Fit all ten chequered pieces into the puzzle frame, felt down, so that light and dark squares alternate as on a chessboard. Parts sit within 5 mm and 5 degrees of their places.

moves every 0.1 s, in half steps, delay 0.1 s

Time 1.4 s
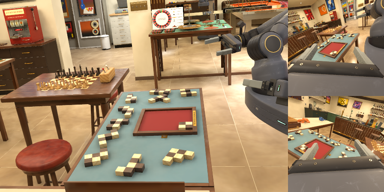C519 R572569595403507475474468591110e686524575 L582577470451507587583535544110e624498401

hold
B502499495
B507495483
B513489467
B519483452
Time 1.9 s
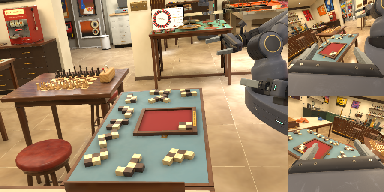C519 R574569599402507480479468592110e687524574 L578577474455507589585535540110e616498403

B524480441
B527477432
B528476429
B527477431
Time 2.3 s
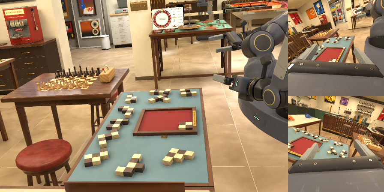C519 R581569617400507499497468595110e687524572 L560577495473507596591535523110e585498417

B524480438
B519484450
B514488463
B509493478
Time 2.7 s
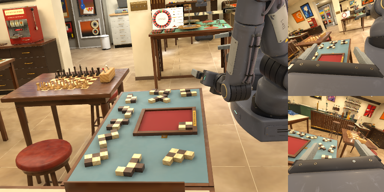C519 R589569631401507514511468594110e687524570 L550577513488507599593535508110e562498433

hold
hold
hold
hold
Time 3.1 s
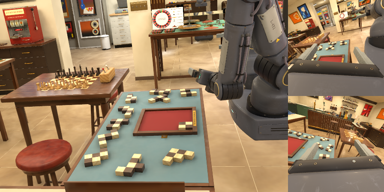C519 R590569632401507516513468594110e687524569 L549577514489507599593535507110e560498434

hold
R482504495497496486487 L483510515494502498460
R460510490493492470500 L463522530488504494460
R429522483488488448500 L436534551482506491460
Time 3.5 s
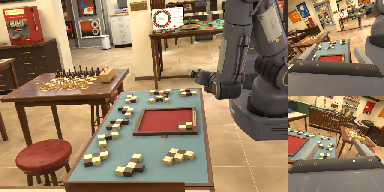C519 R586570631402518512507469595110e683517572 L546579517491512599594534504110e558498436

R409532476487486434500 L419546563475506487500
R397544470487482428500 L411550570471506487500
R393552468489482430500e339402567 L411550570472506489460
R391558470493482436500e339432575 L409550572470504489460
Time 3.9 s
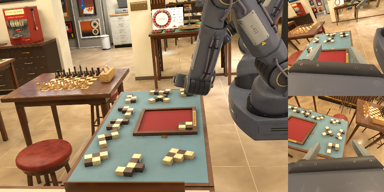C519 R565579626423564498482482597097e651490585 L528590532498530595597525494070e547502446

R393562470498480446500 L411550570470504489471
R393568470498480456500 L411550570470504491500
R393574472501480466500 L409550570468502491500
R397580474501480476500 L409550570468502491500
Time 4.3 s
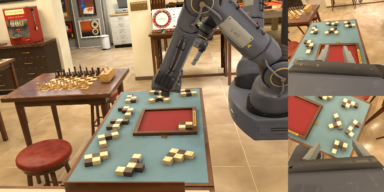C519 R539596619453587486461494592097e615485600 L506602549505553585598514485041e537507463

R403582474499480484500 L411548568470502493500
R403590474498480490500 L409550568470502493500
R407590478496480498500 L409550566470500495500
R423580483496482504500 L411548564468500495500
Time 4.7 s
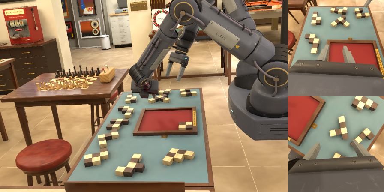C519 R521614614461590478450499586097e582495609 L489611562509568573598507482041e530516488

R439566486494486506500 L414546562470500497500
R458544492496490506500 L422544555474500499500
R476524495498494504500 L434542545478500499500
R490510496 L455536530484500499500
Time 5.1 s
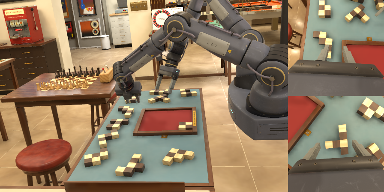C519 R511625612461588472443500582097e571505615 L472621575511581558598501480041e527536508

L477530517490500500500
R500496500500500502500 L488516504
L496506498
hold
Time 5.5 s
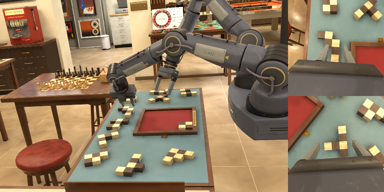C519 R511625612460587472443500582097e571505616 L469625577511583554598500480041e526545512

R502498498
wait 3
R504496498 L504496496
hold
hold
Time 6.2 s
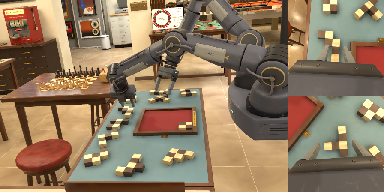C519 R511625612460587472443500582097e571505616 L469625577511583555598500480041e526544512

L502498498
hold
L502504498
L502516498
L502526498500498500500
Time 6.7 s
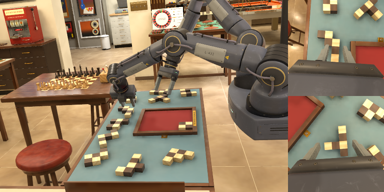C519 R511625612460587472443500582097e571505616 L469626577511583555598500480041e526545512

L500530498
L502526498
L502518498
L502508498500500500482
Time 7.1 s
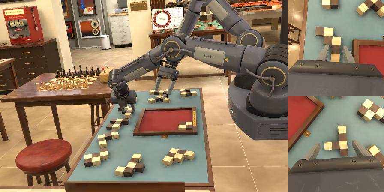C519 R511625612460587472443500582097e571505616 L469632577511583555598500481041e525549512

L502504498
hold
hold
hold
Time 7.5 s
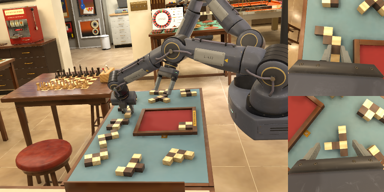C519 R511625612460587472443500582097e571505616 L469633577511583554598500481026e525550512

hold
L504488498500500500490
L506462498500500500490
L514444493502500502490
L537446482e522418495
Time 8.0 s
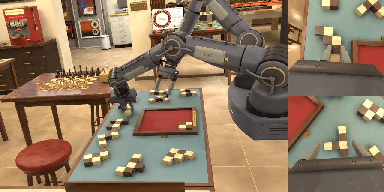C519 R511625612460587472443500582097e571505616 L470627577510583555598500481026e526544511

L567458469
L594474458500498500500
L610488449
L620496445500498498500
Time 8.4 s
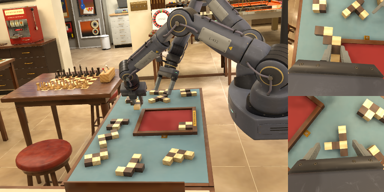C519 R511625612460587472443500582097e571505616 L487621569509583555598501482026e534521506

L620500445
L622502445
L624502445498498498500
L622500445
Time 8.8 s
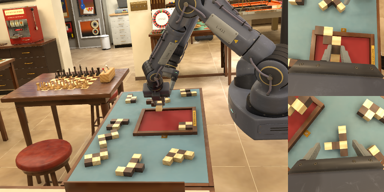C519 R511625612460587472443500582097e571505616 L515621556508583555599501484016e540507496

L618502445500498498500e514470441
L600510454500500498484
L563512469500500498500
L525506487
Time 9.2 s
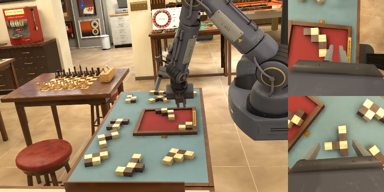C519 R511625612460587472443500582097e571505615 L532622549508583555599500485016e541503484

hold
hold
L482496507498496500540
L461492518496490502540
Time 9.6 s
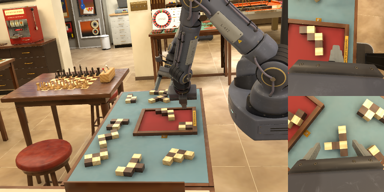C519 R511625612460587472443500582097e571505615 L531622549508583555599500486000e541503485

L443494526492486502540
L437498529492484500540
L453504522494488500538
L472510511496492502500
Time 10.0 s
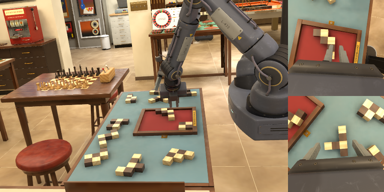C519 R511625612460587472443500582097e571505615 L519622555503586551600500496032e545504497

L488508502
hold
L502498498500500500500
hold
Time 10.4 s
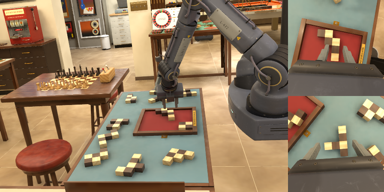C519 R511625612460587472443500582097e571505615 L517623555501587550600500497041e544505498

hold
L500512498
L498526498
L500532498
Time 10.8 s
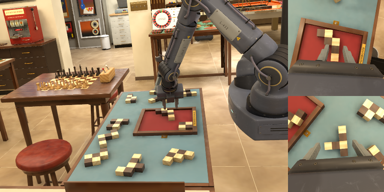C519 R511625612460587472443500582097e571505615 L517626555501587550600500497041e542507498

L502528498502500500500
L502520498
L502512498
L502506500
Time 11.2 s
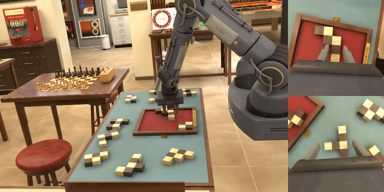C519 R511625612460587472443500582097e571505615 L517631555501586551600500497041e538510497

hold
hold
L502498498500500500482
hold
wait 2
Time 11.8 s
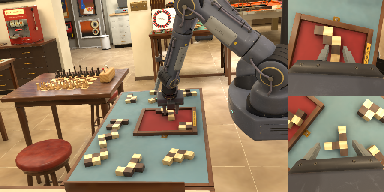C519 R511625612460587472443500582097e571505616 L517631556501586550600500497030e538511497

hold
hold
L502494498500500500490
L504472496500500500490
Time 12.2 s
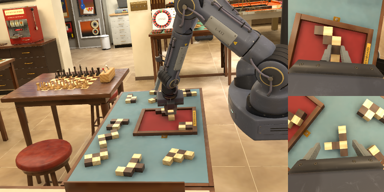C519 R511625612460587472443500582097e571505615 L517631556501586550600500497026e538511497

L510448494500502500490
L533444483500506502500
L559460472500510500500
L577488463500514500500
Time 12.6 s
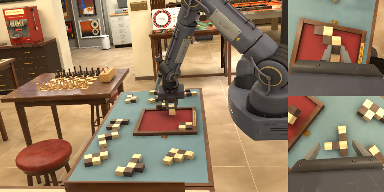C519 R511625612460587472443500582097e571505616 L522622553502586550600501494026e546502494

L579510463500514500500
L561522469500510500500
L535524483500506500500
L518516491
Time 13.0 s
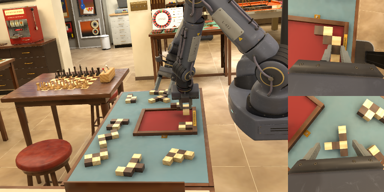C519 R511625612460587472443500582097e571505615 L535624547506587550599501486026e541503486

hold
hold
hold
hold
hold
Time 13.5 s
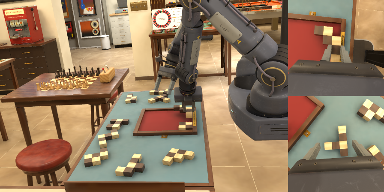C519 R511625612460587472443500582097e571505615 L537626546507587549599500485026e540504485

L500500500
L500502500
hold
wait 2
L500500500502502500500
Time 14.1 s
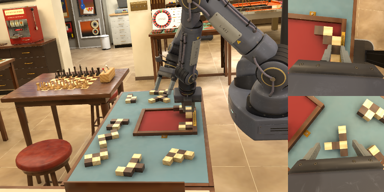C519 R511625612460587472443500582097e571505615 L536626546507587549599500486026e540504485

L500502500
L500504500
L502506500
L502512498
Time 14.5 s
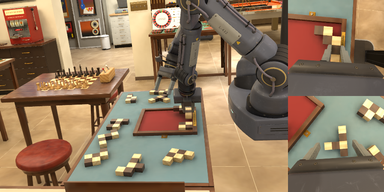C519 R511625612460587472443500582097e571505615 L536627547508586550599500485026e538506485

L502514498
L502514498
L502512500
L502508498
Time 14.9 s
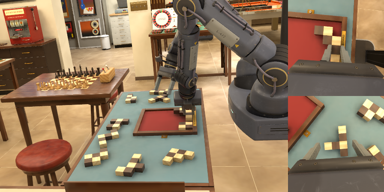C519 R511625612460587472443500582097e571505615 L536631547507586550599500485026e534510483

L502506498
hold
L502500498
hold
hold
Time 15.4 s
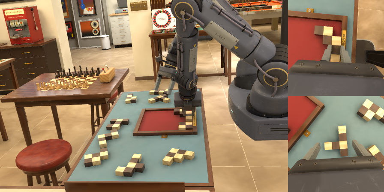C519 R511625612460587472443500582097e571505616 L536631547507586550599500485026e533511482

R502512496
R504526496
R504532496
R502528498
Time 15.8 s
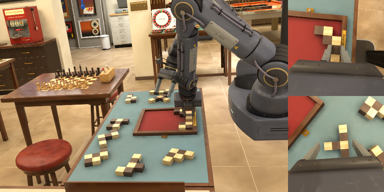C519 R511630611460587472443500582097e570509618 L536631547507586550599500485026e533511482

R502520498
R502512498500500500483 L502500498500500500510
R502504498 L502500498500500500507
hold
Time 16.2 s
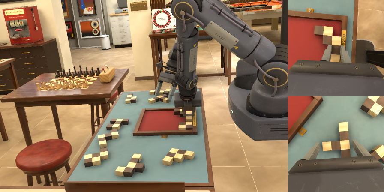C519 R511633611460587472443500582096e569511620 L536631547508586550599500485026e533511482

hold
hold
hold
R502494498500500500490 L502494500
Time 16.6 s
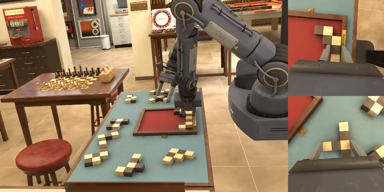C519 R511633611460587472443500582083e569511620 L537632547508586550599500485033e533511482

R502472496500498500490 L500474498500498500500
R500448490500494500490 L494452492500494500536
R491444466500484500500 L473450479500484500500
R481454437500470500500 L448460464500468500500
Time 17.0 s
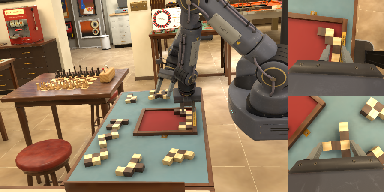C519 R511625608462587469438500579082e570505614 L534624545505586550600500490043e542502484

R470472401502454500500 L418476445502450500500
R463486379502442500500 L395488430502438500500
R461496370500438500500 L385496421502432500500
R463500371498436500500 L385500421500430502500
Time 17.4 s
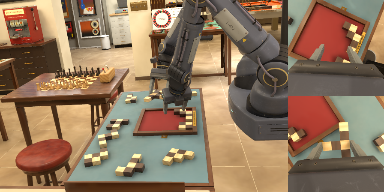C519 R503621585476588458413500550082e562505604 L513621532484586549595499531069e542501472

R467506385498444502500 L385502419500430502500
R474512409500456502500 L387502419500432500500
R486518441500470500500 L387500419502430502500e479536439
R493520466500482500500 L387500419500430502500e480534455
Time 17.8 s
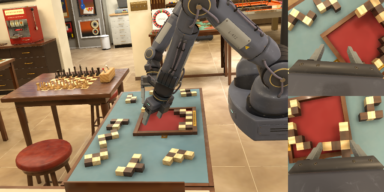C519 R497624566492587452402500518082e551511596 L489621515462586535567499574069e537508456

R497514486 L388500417500430502500e481528479
L393500422500434502500
L393498418500432504500
L393500418500432502500
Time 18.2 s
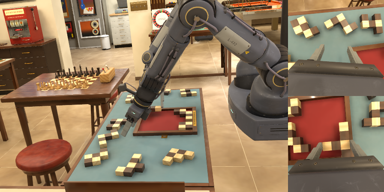C519 R497626564493587452401500515082e550513595 L465622497449585512523500597069e533513453

L409504430500440502500
L430508445500454502500
L452510464498470502500
L473512479498482502500
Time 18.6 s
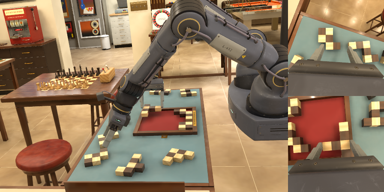C519 R497626564493587452401500515082e550513595 L449624485447585494487500599069e527520456

L490508492
hold
L502498500
L502500500500500500500
hold
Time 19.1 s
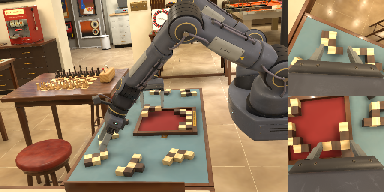C519 R497626564493587452401500515082e550513595 L448625484447584492484500599069e526522457

hold
hold
R500498502 L504496502
hold
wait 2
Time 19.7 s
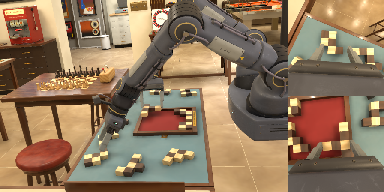C519 R496626564493587452401500515082e550513595 L448625484447585492484500599069e526522457

R504502498
R504504498500500502500
R504506498
R504506500
R502510500
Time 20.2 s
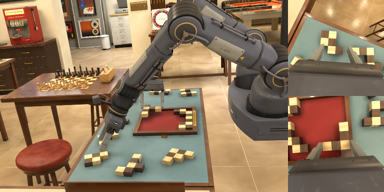C519 R497627564492587452401500515082e549514596 L448625484447585492484500599069e526522457

R502514500
R500516500
R500512502
R500508502
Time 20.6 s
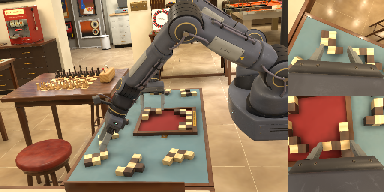C519 R497630564492587452401500515082e548516596 L448625484447585492484500599069e526522457

R500504500
hold
R502500500
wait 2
L502512500
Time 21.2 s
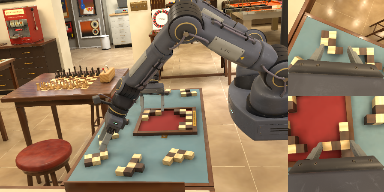C519 R497631564492587452401500515082e547517596 L448625484447585492484500599069e526522457

L502526500
L502530502
L502524502
L504520500
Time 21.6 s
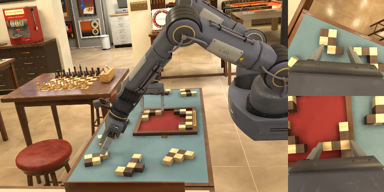C519 R497631564493587452401500515082e547517596 L448630484447585492484500599069e524525458

R502500500500500500510 L502514498500500500482
R502500500500500500507
hold
hold
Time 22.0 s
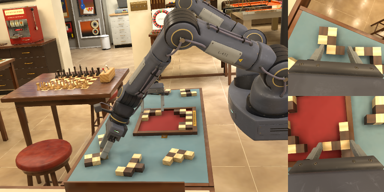C519 R497631564493587452401500515085e547517596 L448633484447585492484500599061e524526459

hold
hold
R502494500 L504494500500500502490
R502472500 L504472502500500502490
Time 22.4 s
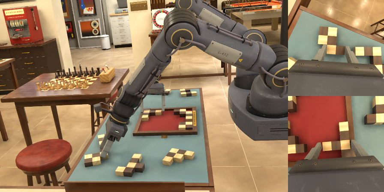C519 R497631564493587452401500515089e547517596 L448633484447584492484500599054e524526459

R504452504500504502480 L510448506500504500490
R511448516500520502500 L531442519500520500500
R517460529500538500500 L558456536500538500500
R526474545500556498500 L584472557500558500500
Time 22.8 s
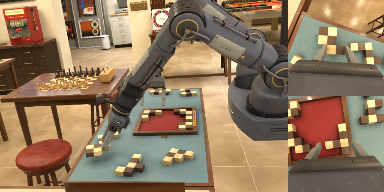C519 R498622567485587453404499529087e555508597 L454623488446584499498500600054e530517455

R532488559500570500500 L605486568500572500500
R535496567500578500500 L619494575500578500500
R537498567502578500500 L625498577500580500500
R537500567502578498500 L623502575500580500500
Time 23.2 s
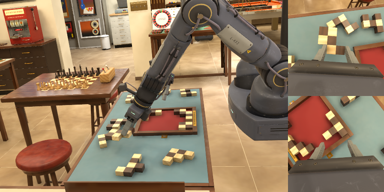C519 R505621580464587468433499574069e566501603 L477621503453584527550500586054e537510451

R539502568500578498500 L627504575500580500500
R541502568500578500500 L627502575500580500500
R543502570500578500500 L629502573500580498500
R543500572500578500500 L629500571500580498500
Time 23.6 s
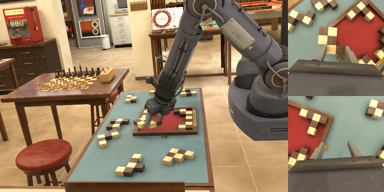C519 R514621595453588493485500599069e578502617 L504621519476584548590501544054e540504458

R543500570502578500500e527508529 L627502567500578500500
R543500566502578498500 L610510555502568500500
R545500566500580500500 L590516544502556498500
R547502568500580500500 L559520530500538498500
